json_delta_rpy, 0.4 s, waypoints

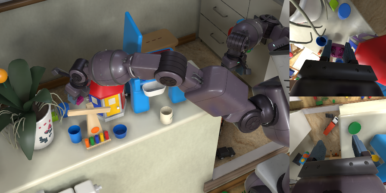R 463 116 1006, 0 0 -100, -9 100 0, 75. L 609 776 1053, 29 19 -94, 51 -86 -2, 33. Camera -467 952 2064, 65 -29 -70, -44 -90 -4

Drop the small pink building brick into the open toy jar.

{"right": {"position": {"x": 0.1, "y": 0.0, "z": -0.4}}, "left": {"position": {"x": -31.3, "y": -36.0, "z": 52.5}, "rotation": {"roll": 4.4, "pitch": -11.6, "yaw": -25.0}, "grip": 0.25}}
